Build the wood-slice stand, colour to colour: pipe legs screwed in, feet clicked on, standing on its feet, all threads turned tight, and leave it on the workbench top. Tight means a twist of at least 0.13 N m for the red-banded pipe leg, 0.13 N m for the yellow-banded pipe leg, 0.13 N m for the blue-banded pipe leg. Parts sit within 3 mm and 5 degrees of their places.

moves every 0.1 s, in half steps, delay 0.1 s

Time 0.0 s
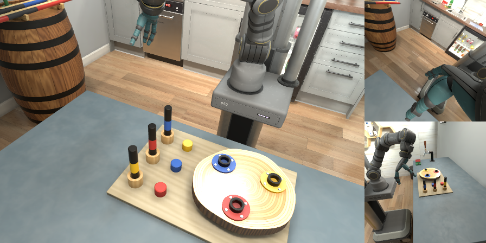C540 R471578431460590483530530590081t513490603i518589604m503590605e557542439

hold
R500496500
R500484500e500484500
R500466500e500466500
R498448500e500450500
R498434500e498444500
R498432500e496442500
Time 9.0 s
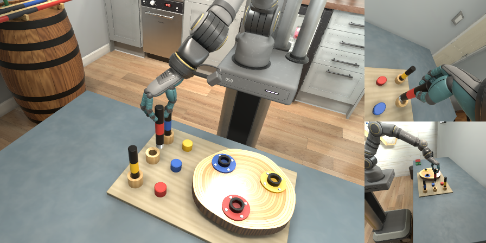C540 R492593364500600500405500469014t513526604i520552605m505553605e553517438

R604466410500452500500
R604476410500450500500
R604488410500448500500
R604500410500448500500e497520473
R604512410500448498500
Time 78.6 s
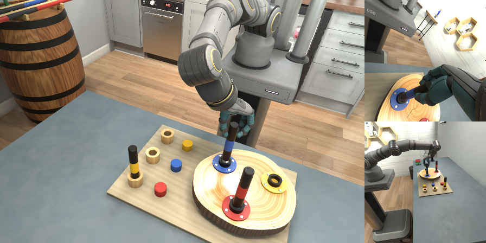C540 R534599359500600500597500525018t513523604i520553605m505553605e535547423

R500498500500508500500
R502498500500546500500
R502498498500590500500
R502498500500626500500
R502498500500642498500
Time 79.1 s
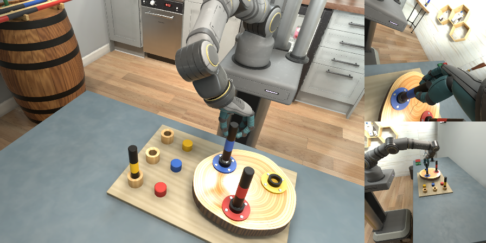C540 R534599359499600500600501499015t513525604i520552604m505552604e532543427

R502498500498648498500
R502500500498648500500
R500500502500650500500
R500500502500646500500
R500500502500634500500
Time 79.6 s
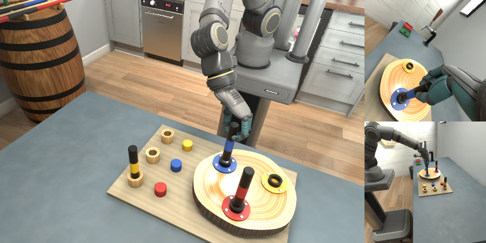C540 R534599359500600501552500415015t512525604i520552604m505552604e536520446

R498500502500620500500
R498500502500608500500
R500500500500600500500
R500500500498596502500e606490477
R500500500500594502500
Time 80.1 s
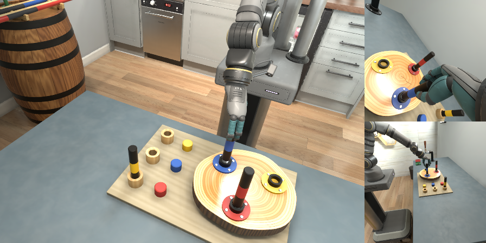C540 R534599359501600501475501403015t512526604i520553605m505554604e557510447

R500500500500602502500
R498498500502614502500t503511497m500493498
R498498500501626504500
R498498500501638506500
R498498500503644506500e564572419
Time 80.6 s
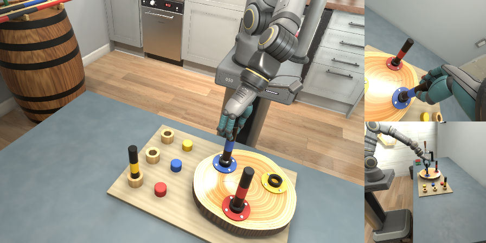C540 R534599359503600500415502447015t513526604i520553605m505553604e577513440

R498498500503648504500
R500498500502648502500
R500498500502648502500
R500498500502648502500
R500500500502648500500
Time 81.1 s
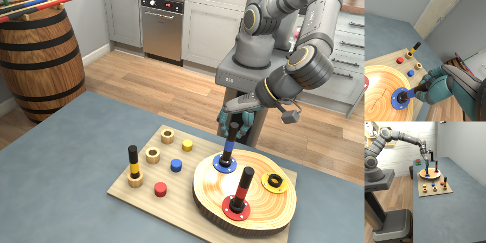C540 R534599359500600499410501544015t514525604i520553605m505552605e584529423

R500500502502618500500
R500500502502574498500
hold
hold
R500498502500502500500
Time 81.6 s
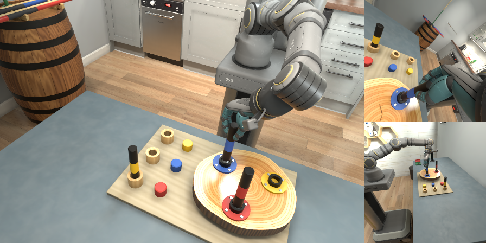C540 R534599359500600500453500588015t514525604i520553605m505553605e571547412

Rt500513496
hold
Rt500509497i499496499m500496499
Rt500503500i500499500m500499500
R500498502500490500500t500499500i500501500m500501500
R500498500500450500500t500499500i500501500m500501500
R498498500500406500500t500498500i500502500m500502500
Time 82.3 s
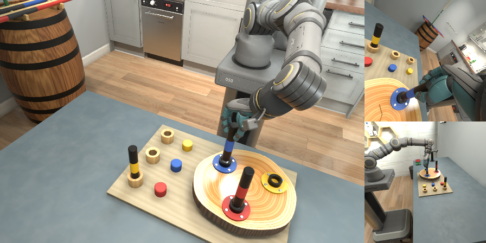C540 R534599359500600500452500588017t514524605i520554605m505553605e571547412

R500498502500372500500t500498500i500503500m500503500
R498498502500356500500t500494500i500507500m500507500
R500498502500352500500t500494500m500507500
R500500502500350500500
R502500502500350500500t499497500
